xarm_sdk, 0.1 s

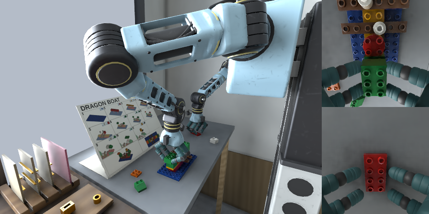R 329 -247 5, 0 0 -100, -37 -93 1, 34, tips 19 -25 112, 19 25 111, -19 25 111, -19 -25 111. L 279 159 56, 2 -1 -100, -100 2 -2, 25, tips 19 18 108, 19 -23 109, -19 -21 108, -19 20 108. Base. Camera 11 646 421, 52 -81 -26, -84 -54 0
right.set_servo_cartesian([328.5, -246.8, 4.7, 179.6, 0.1, -21.9])
right.set_gripper_position(260)
right.move_thumb(18.6, -25.4, 111.5)
right.move_index(18.6, 25.0, 111.2)
right.move_middle(-18.6, 24.9, 111.0)
right.move_ring(-18.6, -24.6, 110.9)
left.set_servo_cartesian([279.0, 159.1, 55.8, -178.6, -0.4, -91.4])
left.set_gripper_position(190)
left.move_thumb(18.6, 18.4, 107.8)
left.move_index(18.6, -22.7, 108.7)
left.move_middle(-18.6, -21.4, 108.3)
left.move_ring(-18.6, 20.1, 107.5)
base.move(0.0, 0.0, 0.0)

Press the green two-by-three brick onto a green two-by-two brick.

right.set_servo_cartesian([328.3, -246.9, 0.9, 179.8, 0.0, -21.9])
right.set_gripper_position(241)
right.move_thumb(18.6, -25.2, 110.1)
right.move_index(18.6, 24.5, 110.8)
right.move_middle(-18.6, 24.6, 110.7)
right.move_ring(-18.6, -24.1, 110.6)
left.set_servo_cartesian([278.9, 158.8, 50.0, -178.6, -0.4, -91.3])
left.set_gripper_position(75)
left.move_thumb(18.6, 6.5, 100.0)
left.move_index(18.6, -5.0, 96.6)
left.move_middle(-18.6, -4.8, 96.9)
left.move_ring(-18.6, 7.1, 99.5)
base.move(-0.1, 0.1, 0.0)
